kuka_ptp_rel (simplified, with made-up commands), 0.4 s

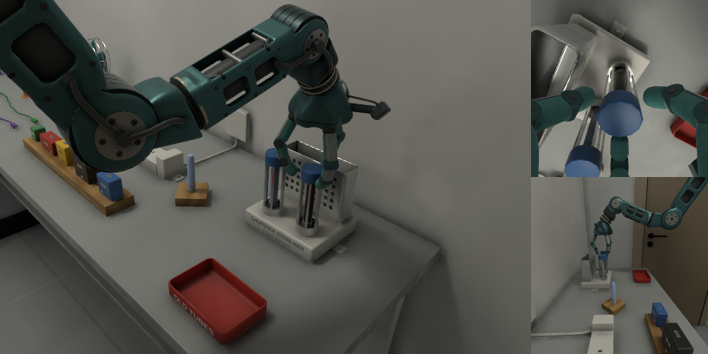R joints -32 22 90 7 -72 170, 486 274 1000, 0 0 -100, -73 -68 -1, 52, tips 0 -34 152, 29 17 152, -30 17 152. Torso joints 832. Base. Camera 355 -341 1352, 7 86 -51, 100 -6 4

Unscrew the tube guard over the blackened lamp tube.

PTP_REL {A1 0.04, A2 0.07, A3 0.04, A4 0.29, A5 -0.42, A6 -0.48}
GRIP(45.8)
SET_thumb({thumb_x 0.0, thumb_y 5.7, thumb_z 0.0})
SET_index({index_x -3.9, index_y -2.3, index_z -0.1})
SET_middle({middle_x 3.9, middle_y -2.3, middle_z 0.0})
